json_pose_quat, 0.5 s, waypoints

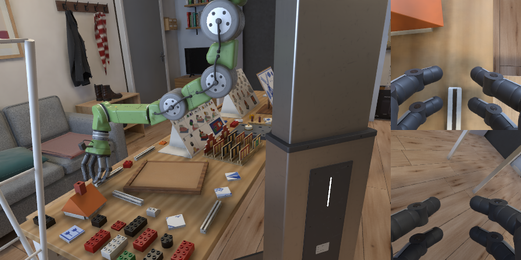R 322 -363 636, 88 -22 -42, 5 -84 55, 29, tips 18 -23 147, 18 22 147, -18 22 147, -18 -22 147. L 271 663 794, -29 28 -91, 70 71 0, 28, tips 19 22 147, 18 -22 146, -18 -22 146, -18 22 146. Base. Camera -684 506 1278, 91 -24 -34, -28 -96 -7
{"right": {"position": [0.322, -0.363, 0.636], "rotation": [0.232, 0.825, 0.168, 0.486], "gripper": 0.029, "thumb": [0.018, -0.023, 0.147], "index": [0.018, 0.022, 0.147], "middle": [-0.018, 0.022, 0.147], "ring": [-0.018, -0.022, 0.147]}, "left": {"position": [0.271, 0.663, 0.794], "rotation": [0.192, -0.373, -0.904, -0.077], "gripper": 0.028, "thumb": [0.019, 0.022, 0.147], "index": [0.018, -0.022, 0.146], "middle": [-0.018, -0.022, 0.146], "ring": [-0.018, 0.022, 0.146]}, "base": [0.000, 0.000, 0.000]}

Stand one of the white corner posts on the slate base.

{"right": {"gripper": 0.030, "index": [0.018, 0.023, 0.147], "middle": [-0.018, 0.023, 0.147], "ring": [-0.018, -0.023, 0.147]}, "left": {"position": [0.267, 0.667, 0.781], "rotation": [0.192, -0.374, -0.904, -0.078], "thumb": [0.019, 0.021, 0.147], "index": [0.018, -0.021, 0.146], "ring": [-0.018, 0.021, 0.146]}}
